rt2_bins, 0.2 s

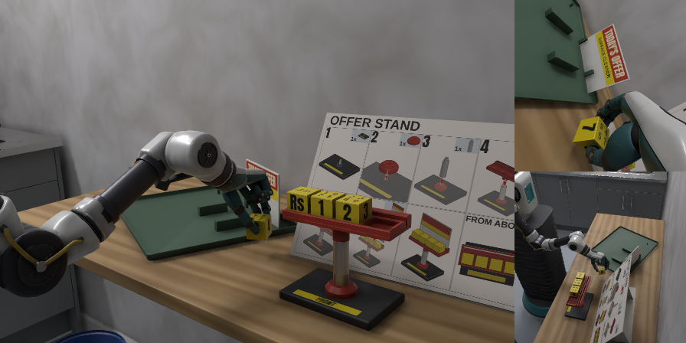R 604 -272 71, 30 -32 -90, 90 40 16, 36, tips 15 21 124, 23 71 126, 6 72 125, -9 41 58, -21 40 53. Base. Camera -141 -928 424, 73 64 -25, 65 -76 -4

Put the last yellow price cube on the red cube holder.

0 128 128 161 128 128 128 200 128 128 128 128 128 128 128 128 128 128 128 128 128 128 128 128 128 128
